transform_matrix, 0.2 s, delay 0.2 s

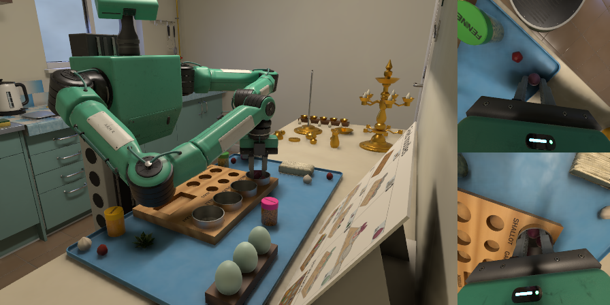R 541 17 40, 0 0 -100, 87 50 0, 25. L 399 205 29, -1 0 -100, -50 87 1, 26. Camera 908 -773 401, -49 82 -32, 86 51 -1
right matrix: -0.499 0.867 -0.003 0.541 0.867 0.499 -0.001 0.017 0.001 -0.003 -1.000 0.040; gripper: 0.025
left matrix: -0.867 -0.499 -0.005 0.399 -0.499 0.867 0.005 0.205 0.002 0.007 -1.000 0.029; gripper: 0.026

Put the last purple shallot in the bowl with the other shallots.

right matrix: -0.499 0.867 -0.003 0.540 0.867 0.499 -0.001 0.013 0.000 -0.003 -1.000 0.067; gripper: 0.040
left matrix: -0.867 -0.499 0.002 0.399 -0.499 0.867 0.000 0.205 -0.002 -0.001 -1.000 0.029; gripper: 0.021
